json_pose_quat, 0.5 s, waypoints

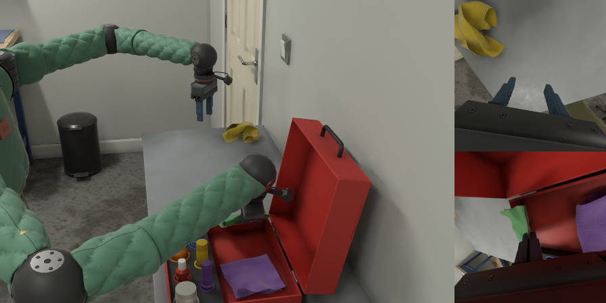R 766 -301 98, 0 49 -87, 0 -87 -49, 2. L 738 287 143, 0 0 -100, -57 -82 0, 59. Base. Camera 532 -1376 831, 15 88 -45, 99 -17 1
{"right": {"position": [0.766, -0.301, 0.098], "rotation": [0.252, -0.968, 0.001, 0.002], "gripper": 0.002}, "left": {"position": [0.738, 0.287, 0.143], "rotation": [0.000, 0.954, -0.300, 0.000], "gripper": 0.059}, "base": [0.000, 0.000, 0.000]}

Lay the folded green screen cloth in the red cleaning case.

{"right": {"position": [0.766, -0.343, 0.068], "rotation": [0.316, -0.949, -0.001, 0.000], "gripper": 0.003}, "left": {"position": [0.738, 0.287, 0.142], "rotation": [0.001, 0.954, -0.300, 0.000]}}
